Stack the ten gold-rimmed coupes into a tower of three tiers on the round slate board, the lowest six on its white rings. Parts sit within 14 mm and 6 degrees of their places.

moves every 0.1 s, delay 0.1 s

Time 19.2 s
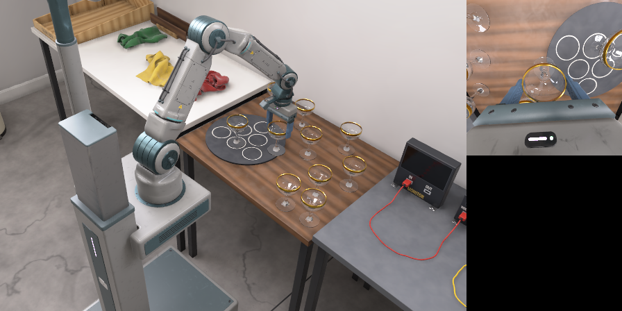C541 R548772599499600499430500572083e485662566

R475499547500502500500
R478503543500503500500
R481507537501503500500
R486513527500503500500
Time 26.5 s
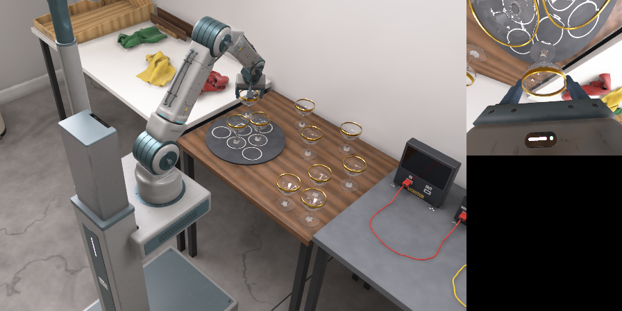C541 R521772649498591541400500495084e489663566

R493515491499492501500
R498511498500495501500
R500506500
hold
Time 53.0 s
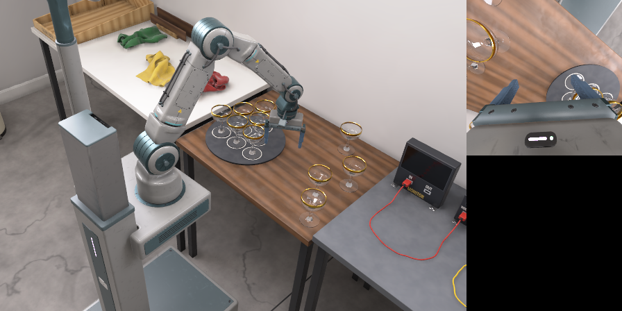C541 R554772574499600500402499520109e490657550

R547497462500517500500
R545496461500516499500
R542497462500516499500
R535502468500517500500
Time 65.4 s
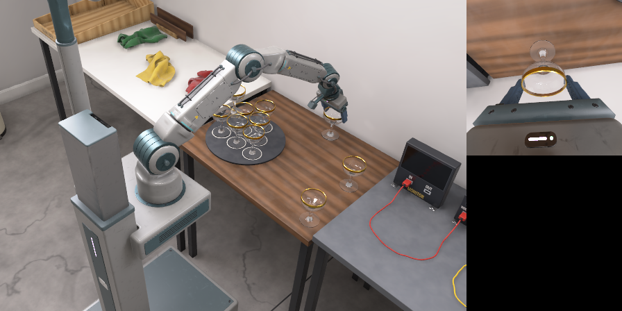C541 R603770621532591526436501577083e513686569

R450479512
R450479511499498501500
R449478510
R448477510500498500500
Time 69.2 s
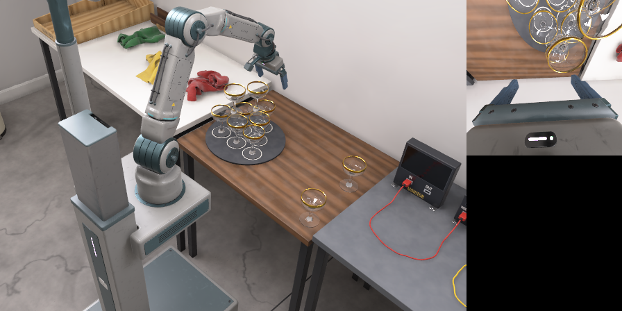C541 R546742632525594525428501569110e472654562

R540517460496498504500
R538519457496498504500
R537520456496498503500e526510497
R537519455496498503500e526512497
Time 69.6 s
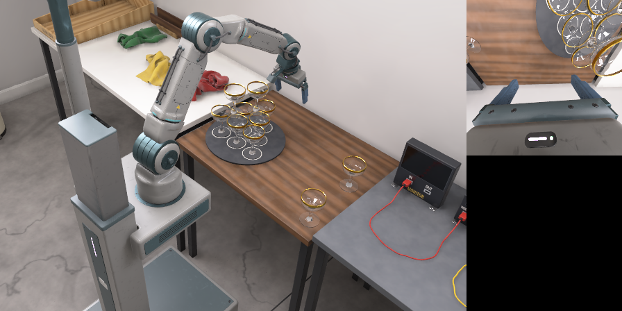C541 R563748616518596520426500567110e484658560

R537520456496499503500
R539519456496499503500
R539519457496498504500
R540518459496498504500
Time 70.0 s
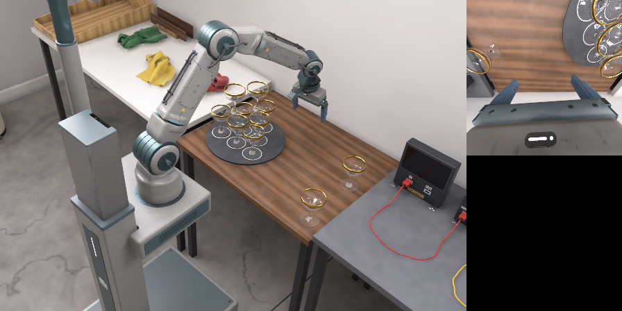C541 R578756598513598515424500565110e495664559

R542518460495498503500
R542518461495498503500
R542517461496498503500
R542517462496498503500
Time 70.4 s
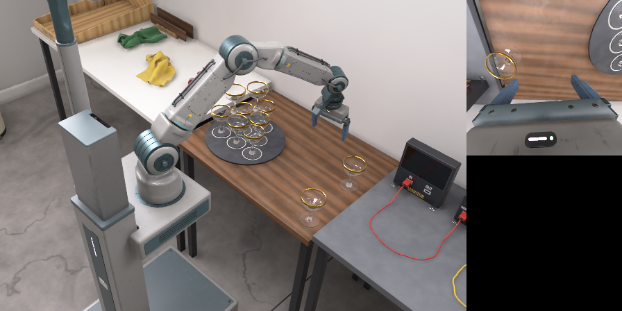C541 R594763582507599509422500563110e510674556

R541517463496498503500
R536517469495498503500
R529517474496499503500
R517516485496499502500
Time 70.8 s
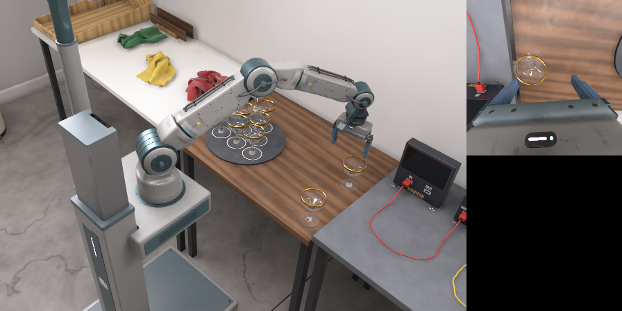C541 R610770567502600503420500561110e525690551

R508515492497499502500
R502510499
R501506499
R500503500
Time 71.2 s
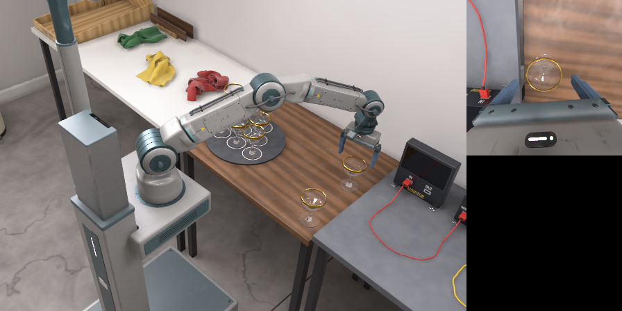C541 R615776563499600499420500559110e531700550

hold
hold
hold
R499507500
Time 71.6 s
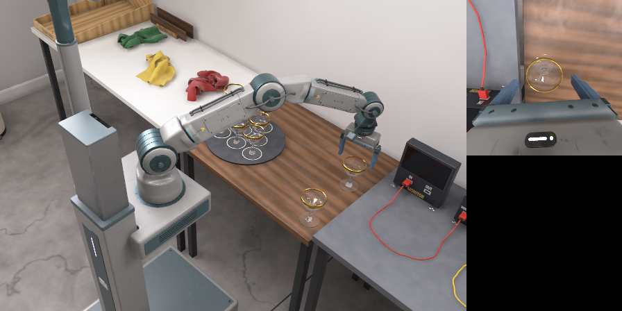C541 R615777563499600499420500559110e531700550

R498514500
R498519500
R500517500
R500514500
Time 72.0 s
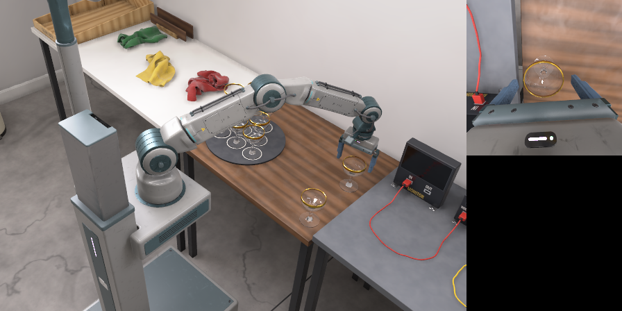C541 R615782563499600499420500559110e531701551

R500509500
R500504500
hold
R500500500500500500460
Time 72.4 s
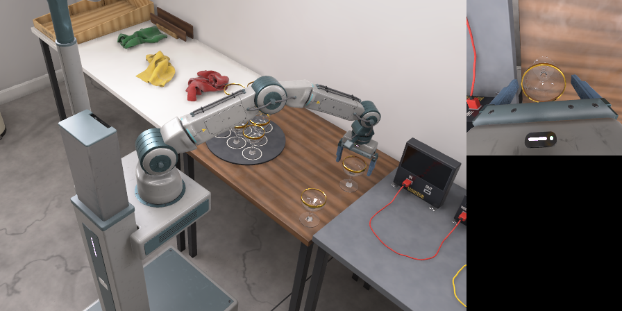C541 R615785563499600499420500559110e532702551

R500500500500500500460
R500500500500500500460
R500500500500500500490
R500498500500500500490
R500487500500500499490
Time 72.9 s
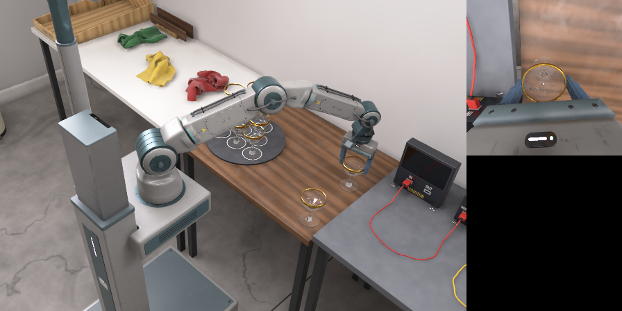C541 R615785563499600499420500559083e532703551

R498473502
R489458506500498500500
R480451512500495500500
R469452519500491500500e470456510
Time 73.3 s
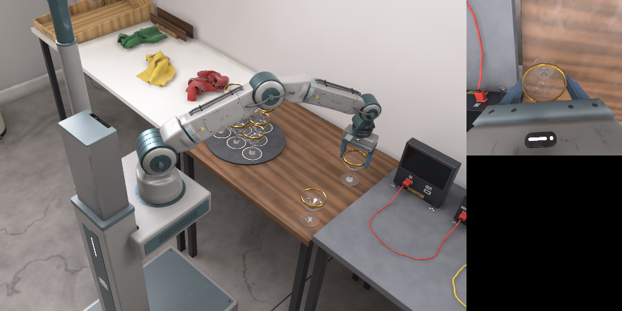C541 R614776563500600499419500559083e529697551

R461458523500489500500
R457464525500489501500
R456466525500489501500
R454467525500488500500
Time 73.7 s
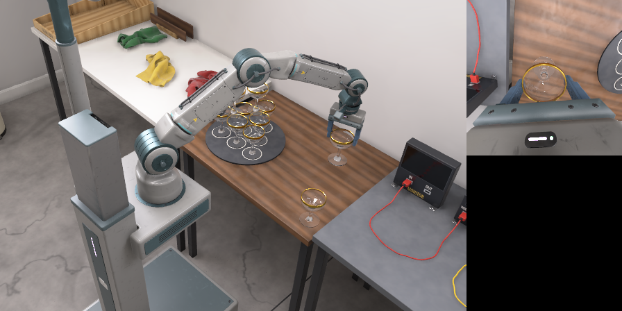C541 R599759572500600499412500547083e516679554

R453469526500488500500
R452472526500488500500
R452474527500488501500
R451475527500488501500
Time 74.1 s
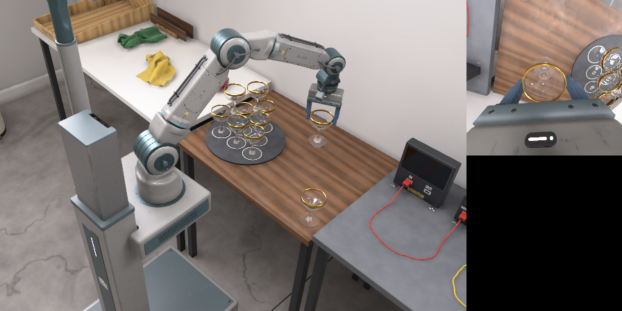C541 R581747582500600500405500532083e500665555

R450477527500488500500
R449480527500488500500
R449482528500488500500
R449486530500488501500
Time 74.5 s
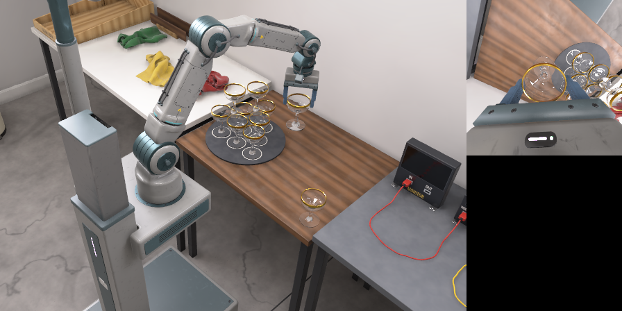C541 R560738593500600500401500516083e486656553

R448491530500489501500
R448499531500489501500
R449506530500488500500
R456519527500488500500
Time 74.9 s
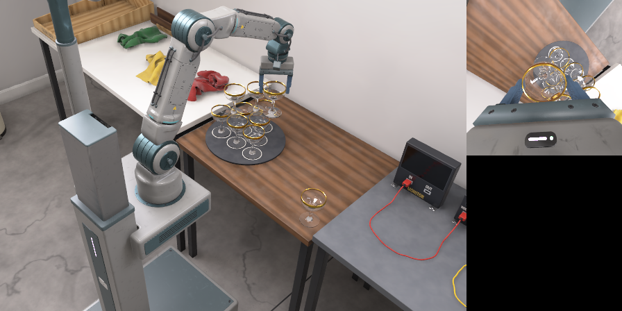C541 R540734605500600499400500500083e475651551

R464528522500488500500
R477535514500491500500
R488533508500493500500
R496522502
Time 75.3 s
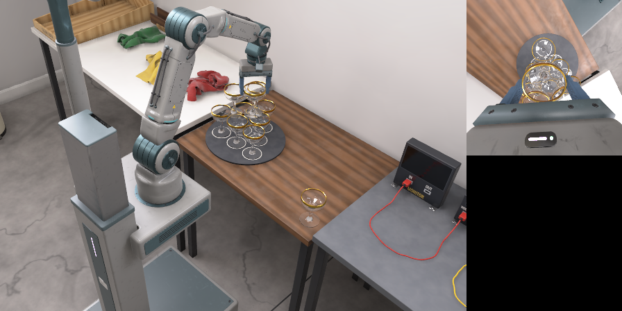C541 R525745614500600499401500484083e472651554

R500510500
hold
hold
R500499500
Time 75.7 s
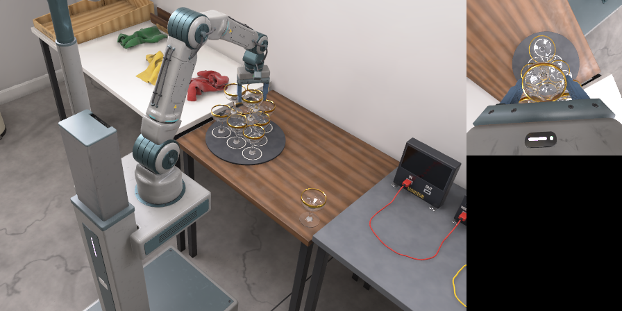C541 R524751615500600499402500481083e473652556

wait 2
R500505502
R499510503
R499512503
R499509502
